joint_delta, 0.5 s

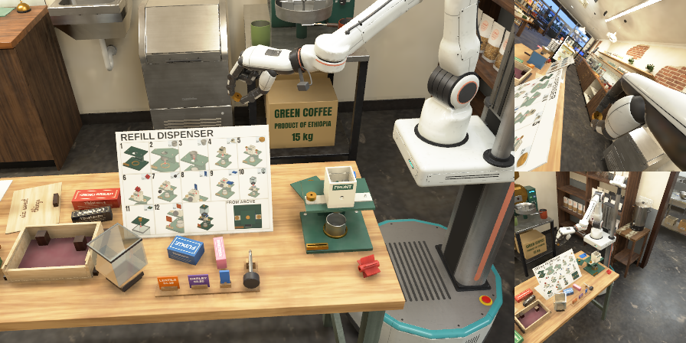R joints -21 5 113 -104 47 94, 720 85 313, 49 -24 -84, 80 -27 54, 8, tips 21 45 177, 22 86 178, 9 64 89, -14 61 79, -31 59 72. Torso joints 531. Base. Camera 705 1273 940, -2 -80 -61, -100 5 -3

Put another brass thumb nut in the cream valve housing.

R336511436598902472492t501513496i502487496m500500500r500500500l501500501 B500500500
